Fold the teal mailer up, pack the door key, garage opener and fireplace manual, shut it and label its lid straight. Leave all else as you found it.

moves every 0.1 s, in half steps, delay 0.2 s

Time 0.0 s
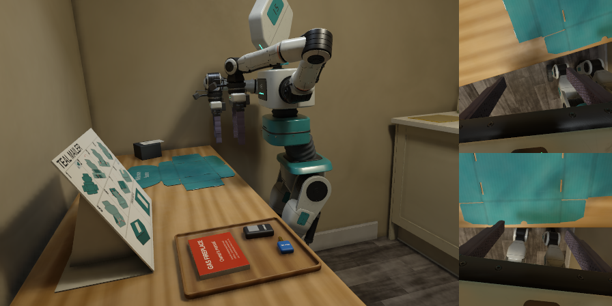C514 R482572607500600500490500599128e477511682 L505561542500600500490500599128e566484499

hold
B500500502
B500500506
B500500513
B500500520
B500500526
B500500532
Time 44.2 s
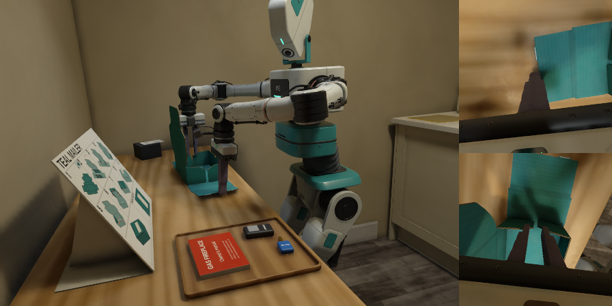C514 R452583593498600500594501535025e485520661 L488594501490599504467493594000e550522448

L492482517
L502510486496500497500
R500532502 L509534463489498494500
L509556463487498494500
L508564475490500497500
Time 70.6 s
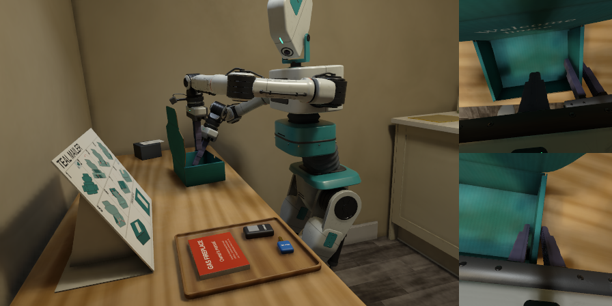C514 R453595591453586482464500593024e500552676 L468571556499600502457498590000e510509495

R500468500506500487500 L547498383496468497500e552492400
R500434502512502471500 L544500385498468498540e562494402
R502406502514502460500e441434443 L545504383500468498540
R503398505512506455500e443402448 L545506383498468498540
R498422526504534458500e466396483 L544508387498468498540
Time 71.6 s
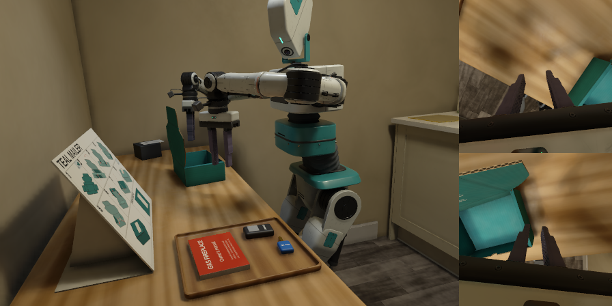C514 R452568604500599489523511597024e490524672 L492573496500600501415499553044e550511448

R486482557488582472500e521498535 L542508389500468498500
R486482555488582472500 L542508389498468500500
R487484549489576474500 L542508387498470500500
R488486541491562479500 L542508387498470498500
R491494523494536487500 L542508387498468498500
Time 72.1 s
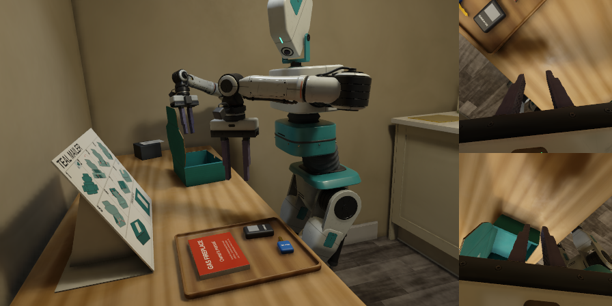C514 R448563620512595471589503545024e496523682 L505575462500600501403500523044e575515441

L542508389498468500500
R500500500 L542508389498468500500
L542508387498470500500
R500500500500500500500 L542508387498470500500
L542508391498470500500
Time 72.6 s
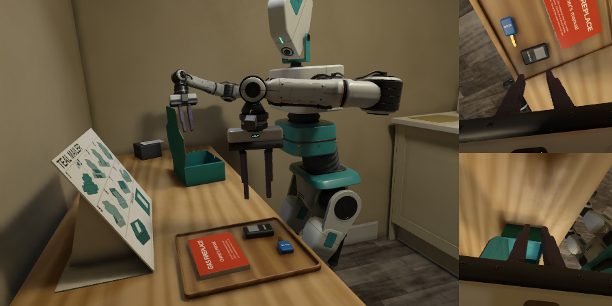C514 R447562621512594467593501536024e497523684 L517577431500600501400500492044e590518441

L535508406498474500500
L526506427498480500500
L513502461498488500500
L504500488
hold
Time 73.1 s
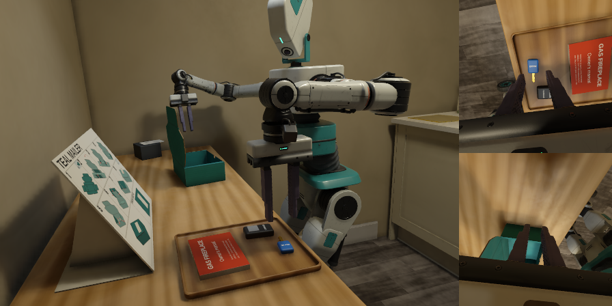C514 R447562621512594467593501536024e497523684 L525579412500600501403501474044e593518441

hold
hold
hold
R502500500
R504498501
hold
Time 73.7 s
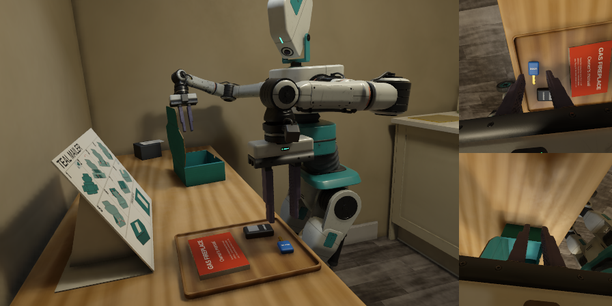C514 R447562621512594467593501536024e497523684 L525579412500600500403501474044e593518441

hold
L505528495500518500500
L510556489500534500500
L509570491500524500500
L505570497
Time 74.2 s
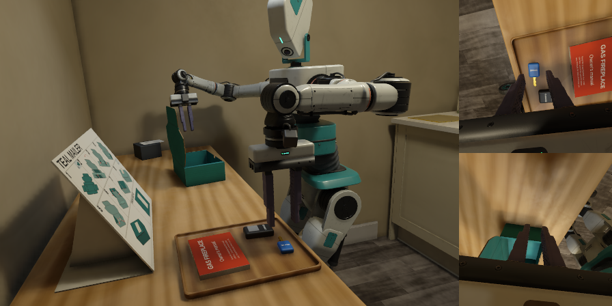C514 R447562621512594467593501536024e498523684 L525585411501600500401501487044e593519441

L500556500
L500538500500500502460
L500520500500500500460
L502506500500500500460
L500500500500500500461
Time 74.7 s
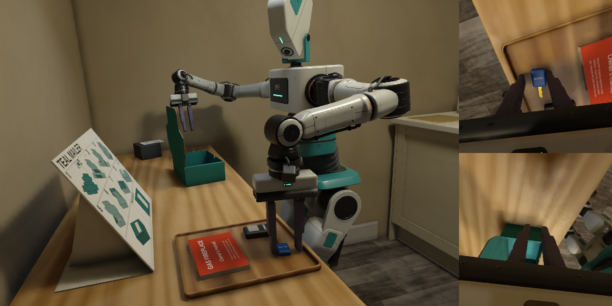C514 R447562621512594467593501536024e498523684 L526598410501600500400501490030e593520441

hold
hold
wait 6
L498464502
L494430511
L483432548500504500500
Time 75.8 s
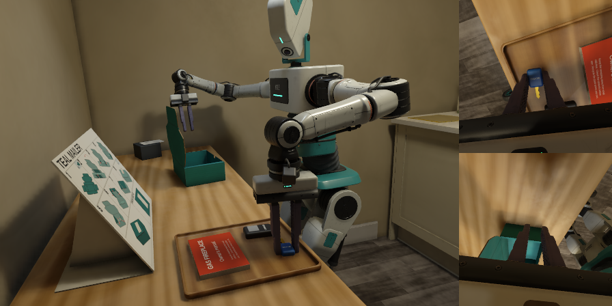C514 R447562621512594467593500536024e498523684 L526592410500600500400500490029e593520441

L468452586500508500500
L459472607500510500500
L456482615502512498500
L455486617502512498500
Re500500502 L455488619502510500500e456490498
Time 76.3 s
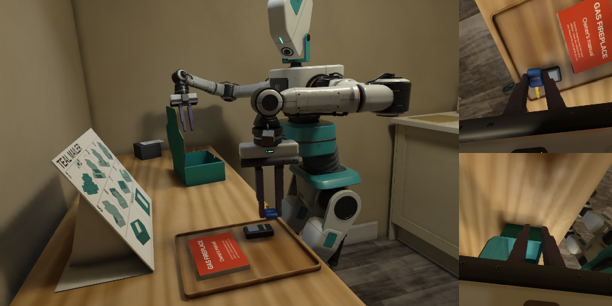C514 R447562621512594467593500536024e498523684 L517582433500600499400500497029e591519441

Re500500502 L455488619502510500500e448486499
L455486617502510500500e437486501
L456488615502510500500
R500498500 L455488617502512500500
L455486617502512500500
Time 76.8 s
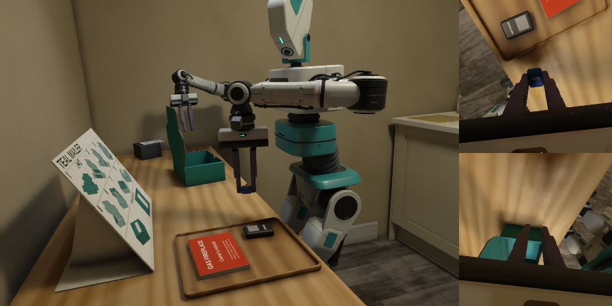C514 R447562621512594467593500536024e498523684 L505579465500600499400500507029e575516441

L457486617502510500500e408482525
L456488615502510500500e406478533
L456486615502510500500
L456486615502510502500
L455486617502510502500
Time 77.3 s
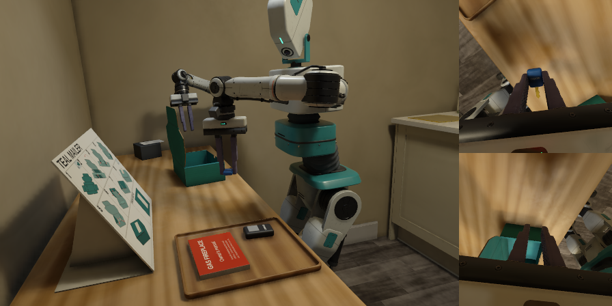C514 R447562621512594468593501536024e498523684 L492575497501600500402501517029e549511449

L455486617502510500500
L455488617500512500500
L456492615500512502500
L455494617502510502500e431486589
L455496617502510502500
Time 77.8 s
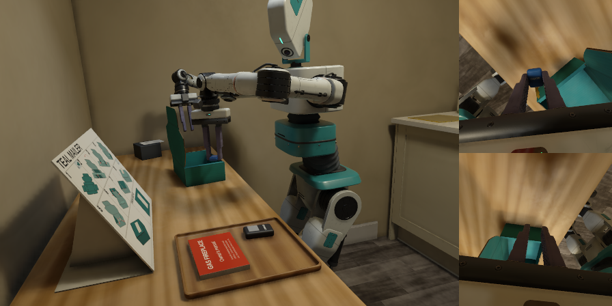C514 R447562621512594468593501536024e498523684 L480572529501600499404501528029e524508470

L455498617502510502500
L455502617502512502500
L454502615502512502500
L454506613502510502500
L459518603500510502500
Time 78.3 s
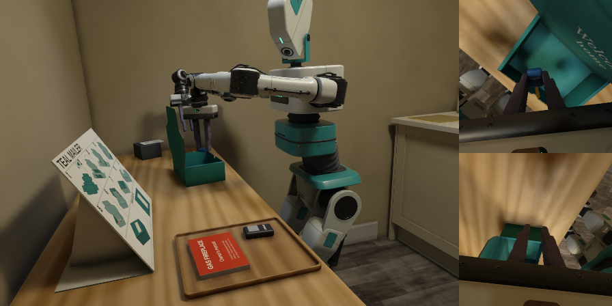C514 R447562621512594468593501536024e498523684 L466572565501600500407501538029e509507500

L475554563
L489588521502502502500
L494594499
L498580498
L500560500
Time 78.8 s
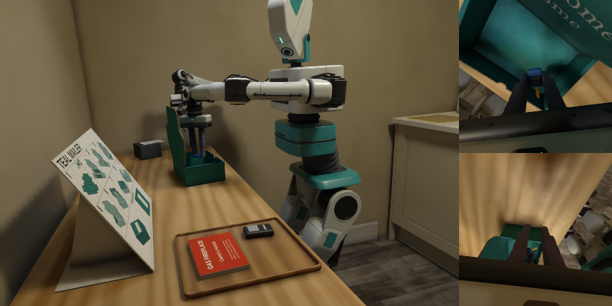C514 R447562621512594468593501536024e498523684 L462590576501600501409500541029e506516516

L500542498500500502517
L500522498
L498506498500500500500
L500500500
hold
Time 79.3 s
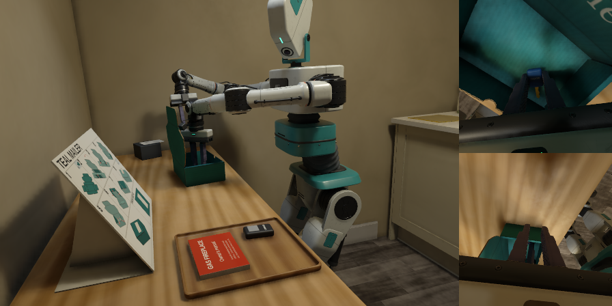C514 R447562621512594467593501536024e498523684 L462598576500600500409500541043e506522516

hold
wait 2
L500464500
L500426500
L498396498
L501386490500496500500
